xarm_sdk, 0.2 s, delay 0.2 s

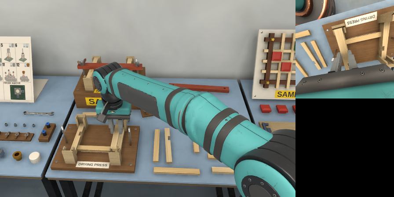R 492 286 111, 0 0 -100, 14 99 0, 19. Camera -200 213 802, 78 -5 -63, -8 -100 -2
arm.set_servo_cartesian([491.8, 286.0, 110.9, -179.9, 0.0, 172.0])
arm.set_gripper_position(147)

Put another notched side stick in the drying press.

arm.set_servo_cartesian([492.7, 285.6, 92.9, -179.9, 0.0, 172.0])
arm.set_gripper_position(85)
